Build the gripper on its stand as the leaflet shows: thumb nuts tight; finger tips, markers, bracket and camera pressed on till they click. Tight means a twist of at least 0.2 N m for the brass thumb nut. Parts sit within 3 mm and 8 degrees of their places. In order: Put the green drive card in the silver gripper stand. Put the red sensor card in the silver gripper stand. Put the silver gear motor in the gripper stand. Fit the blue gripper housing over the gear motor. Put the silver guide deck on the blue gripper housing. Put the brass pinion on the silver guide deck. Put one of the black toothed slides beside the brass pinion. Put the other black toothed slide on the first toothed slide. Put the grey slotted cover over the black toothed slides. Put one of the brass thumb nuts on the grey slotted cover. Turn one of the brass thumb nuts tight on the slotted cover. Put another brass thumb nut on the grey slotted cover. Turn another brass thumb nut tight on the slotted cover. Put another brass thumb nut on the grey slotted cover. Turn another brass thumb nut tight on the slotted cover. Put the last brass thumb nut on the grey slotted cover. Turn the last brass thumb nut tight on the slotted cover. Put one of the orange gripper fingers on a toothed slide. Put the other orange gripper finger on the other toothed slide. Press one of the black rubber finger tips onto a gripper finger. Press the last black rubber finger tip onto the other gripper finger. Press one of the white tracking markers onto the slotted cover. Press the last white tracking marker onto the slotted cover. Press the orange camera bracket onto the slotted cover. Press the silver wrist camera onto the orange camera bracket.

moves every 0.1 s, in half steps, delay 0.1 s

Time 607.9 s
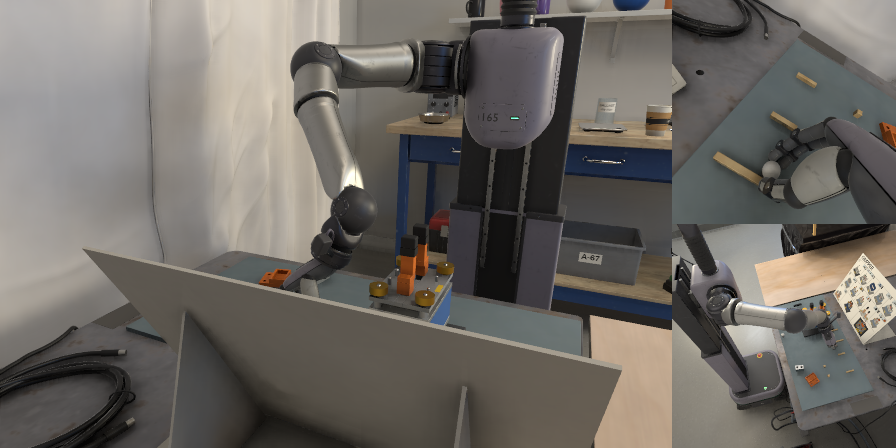C518 R487597412504591458417526549017t512524605i520553606m505554606r492534555e492501472

Rt500501500i499497499
Rm500495500
Rt501505498i499494498m500499499
Rt502511497i499492498m500498498r500500499
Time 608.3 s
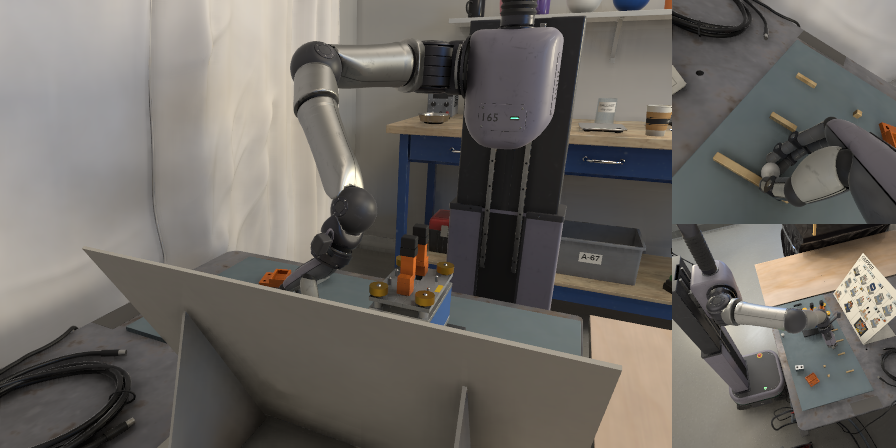C518 R487596412504591458417526549012t512524605i520549606m505549606r492534555e492501472

Rr500500497
hold
hold
R502480500r500500498
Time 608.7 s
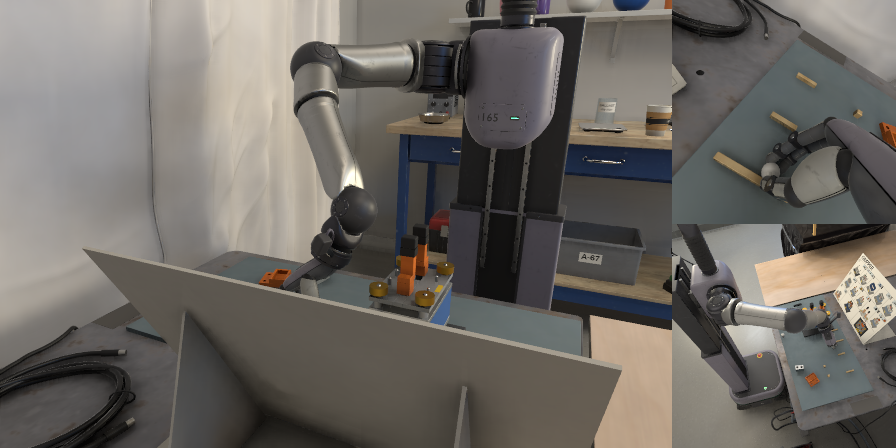C518 R487596412504591458417526549010t512526605i521548606m505549605r492534553e492501472

R502456500
R500422500t502510497m500497499r500500498
R502398500t502511497r500500498
R504378499r500500498
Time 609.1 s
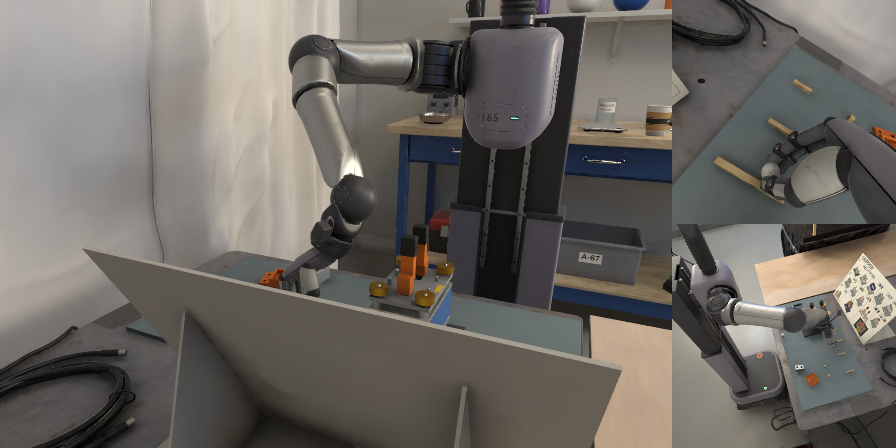C518 R487590412504591458417526549010t512526605i521548606m505549605r492534551e491497474

R509368498500504500500t502511497i498492498r500500498e490438537
R522366494500514500500t502512497r500501498
R539372490502526500500i498492497m499496498
R563384482502544500500
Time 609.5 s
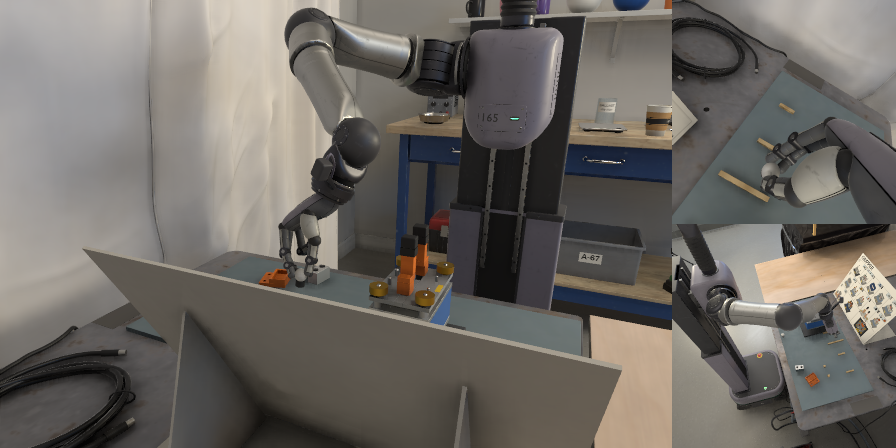C518 R488568412503591458418526551010t511526605i521548607m506549605r492534549e489486480

R587398475502562500500t503512497r500501499
R606414469500576500500
R617428465500584500500
R624436464500588500500
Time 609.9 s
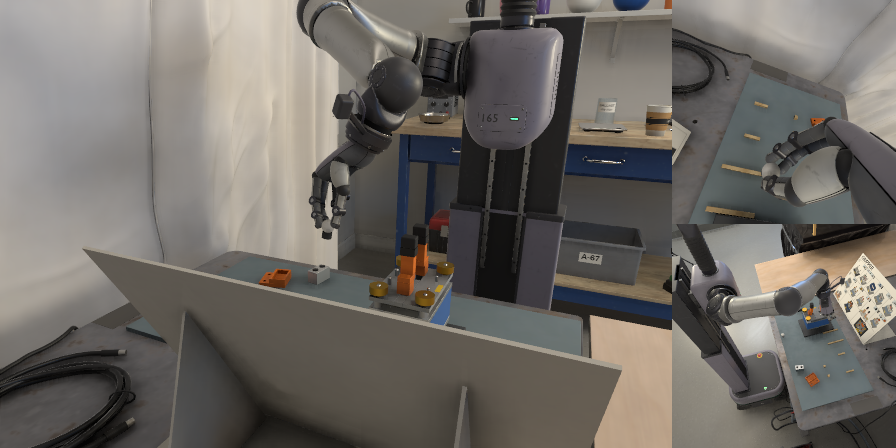C518 R500549408489591460440526575010t511527605i521548606m505549605r492535547e497477473

R626444464502590500500
R623464466502588500500
R615492468500582500500
R589538475500562500500
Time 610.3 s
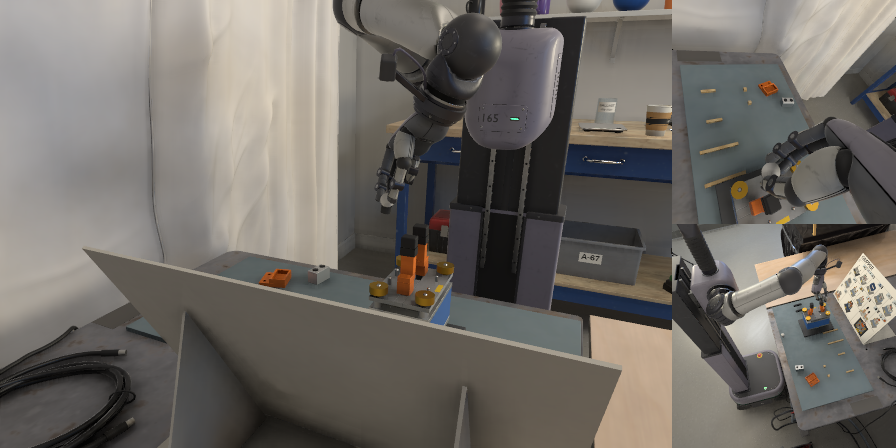C518 R521540402470591472487526596010t511527605i521548606m505549605r492536547e513477457

R559580483500542500500
R530604492500522500500
R513608498
R504588501
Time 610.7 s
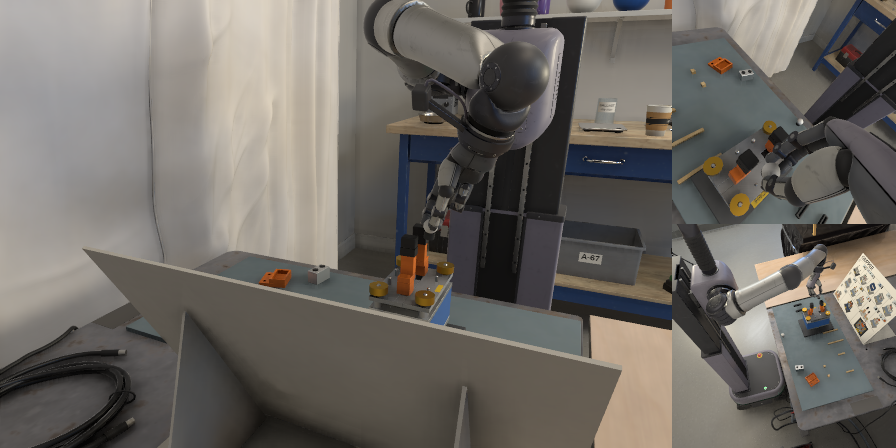C518 R533551399462591483517525595010t511527605i521548606m505549605r492536547e523487449

R502564502
R502536502
hold
hold
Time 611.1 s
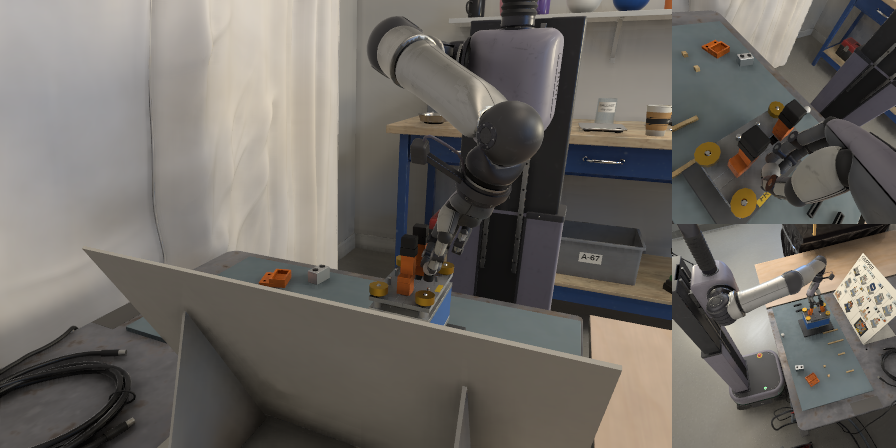C518 R533564399462591483518525595010t511527605i521548606m505549605r492536547e524494447

hold
R502498500
R502498500498500502500t504512496i497491497m500497499r500501499
R502504500493500503500
R500508502489500504500
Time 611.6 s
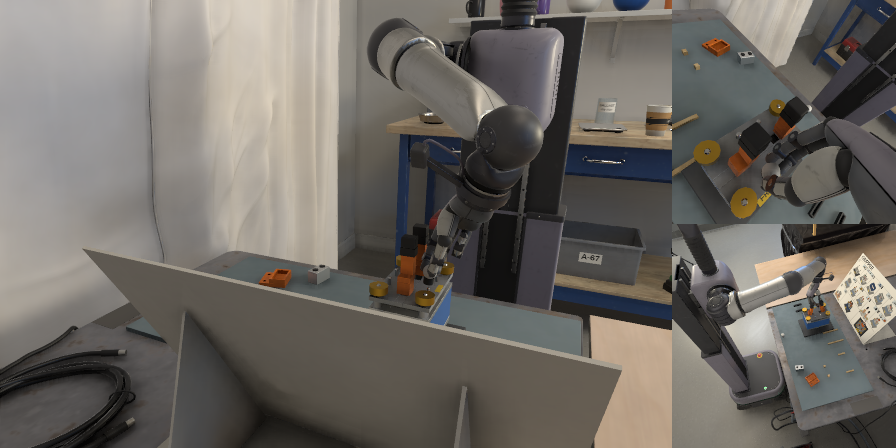C518 R533564398462591483518526595010t511527605i521548606m505549605r492536547e524494447

R499512504
R500514502
R502510502
hold
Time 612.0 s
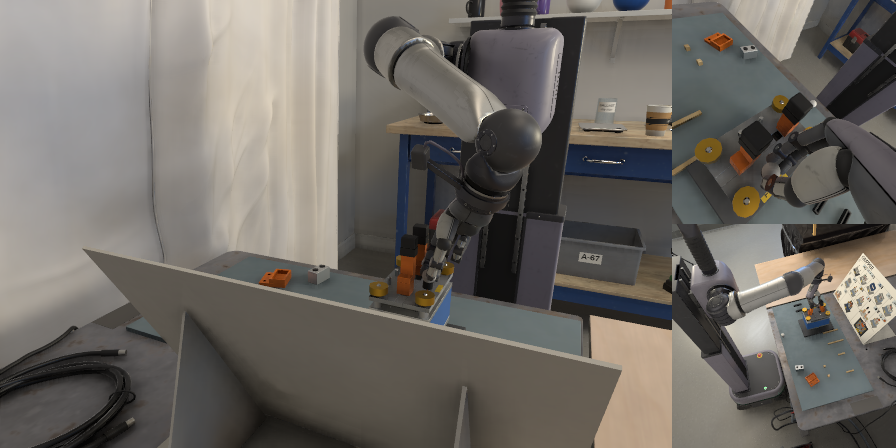C518 R533566399461589478517530594010t512527605i520549606m505549605r492536546e523493448

hold
hold
hold
hold
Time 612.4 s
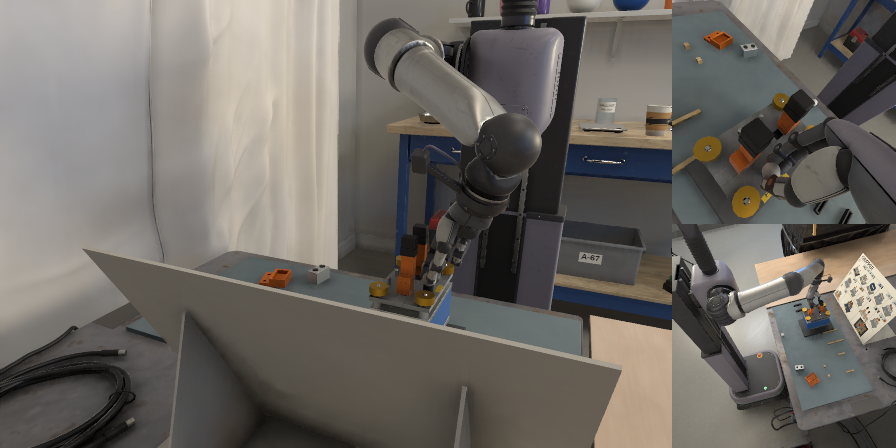C518 R533567399461589478517530594010t512527604i520549606m505549605r492536546e523494448

hold
R500500502
hold
hold
hold
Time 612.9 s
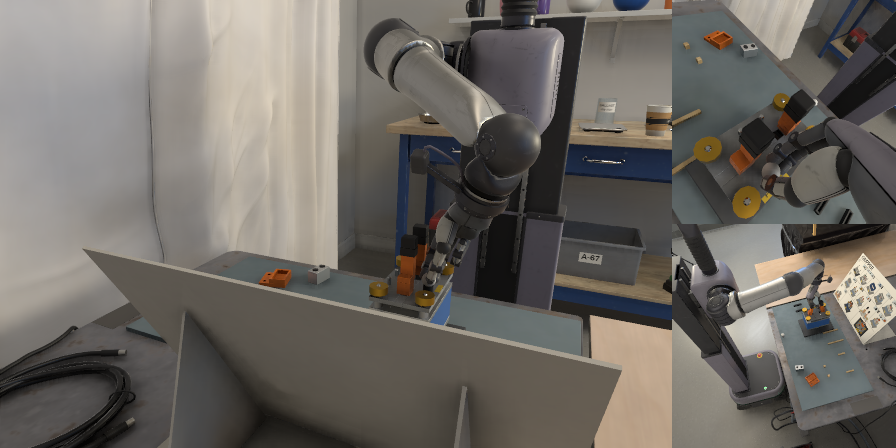C518 R533567399461589478517530594010t512527604i520549606m505549605r492536546e523494448

R502504502t503515495i498489496m500496498r500500501
R502510502t504525490i497484494m500491496r500499502
R502516500t505533484i495479491m500487493r500499501
R500516500t505533483m500487493
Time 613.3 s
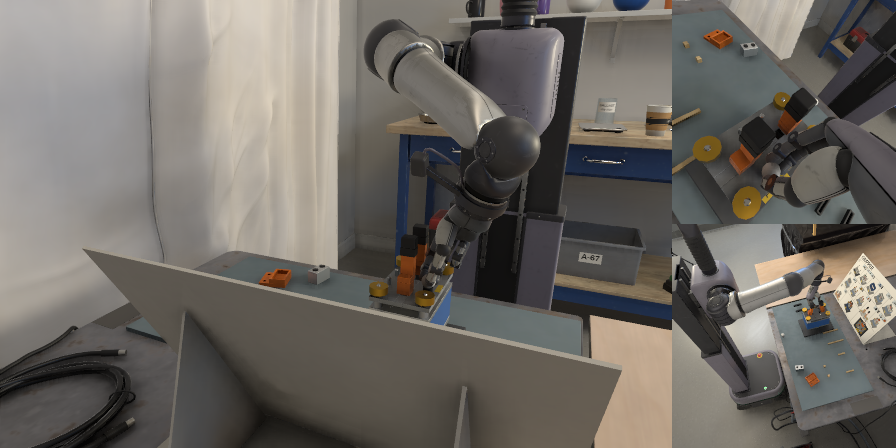C518 R533568399461589478517531594009t512527604i522548606m505548605r492536548e523494448

R500516500r500500499
R498514502
R498504502
R498494502
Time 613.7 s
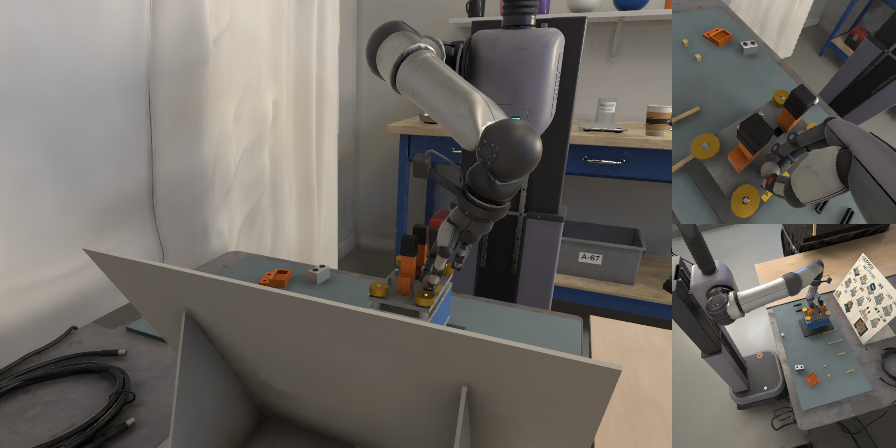C518 R533568399460589478517531593008t512527604i523547606m507548605r492536547e523495447

R498488502
R497486504
R497486504t506532484m497485492
hold
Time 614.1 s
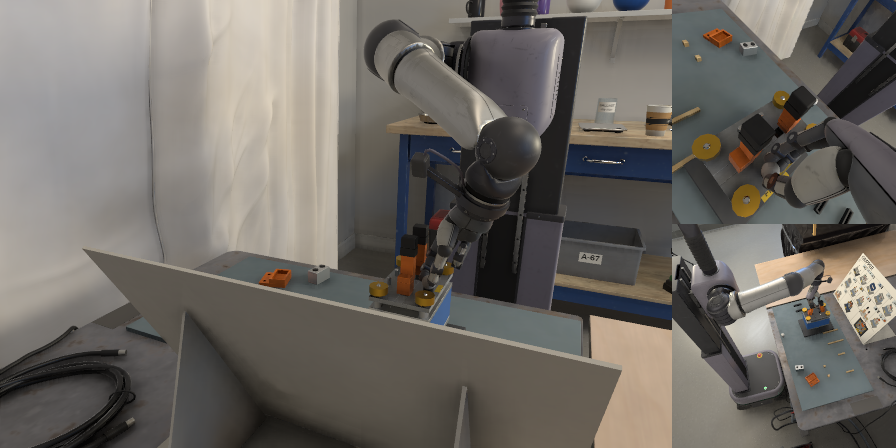C518 R533568398461590478517530594008t511529604i523547606m507550606r492536547e523494448

Ri493481490m497483490r500501500
hold
hold
R502496502t510530485i495484492m498481489
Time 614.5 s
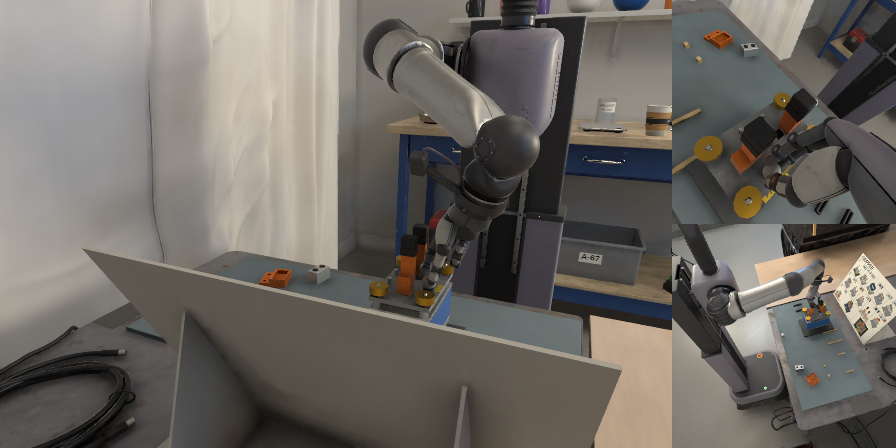C518 R533567398461590478517530594006t509530603i521545605m506551606r492536547e522494448

R502500502t508524490i496488495m499486492
Rt503508498i499495499m499495498
Rt500499500i501500500m500501500
Rt500499499i501502499m500503500
